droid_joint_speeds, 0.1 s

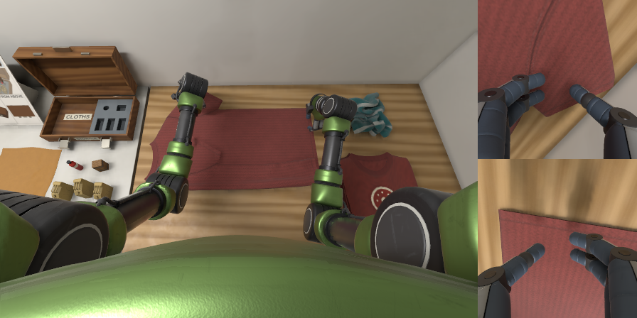R joints 12 4 102 18 -64 151, 568 -297 60, 10 -4 -99, -97 -25 -9, 30, tips 0 -24 146, 12 23 146, -12 23 147. L joints -9 17 84 -28 -59 -136, 668 176 64, 18 0 -98, 87 46 17, 30, tips 0 24 146, 12 -23 147, -12 -23 146. Torso joints 649. Base. Head 0 68. Camera 91 -1 829, 37 0 -93, 0 -100 0

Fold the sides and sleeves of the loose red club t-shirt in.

[-0.03, 0.26, -0.33, 0.00, -0.02, 0.01, 0.76, 0.000, 0.000, 0.000, 0.000, 0.000, 0.000, 0.000, 0.000, 0.000, 0.07, 0.34, -0.48, -0.08, -0.15, 0.27, 0.77, 0.000, 0.000, 0.000, 0.000, 0.000, 0.000, 0.000, 0.000, 0.000, 0.000, 0.000, 0.000, 0.00, 0.00, 0.00]
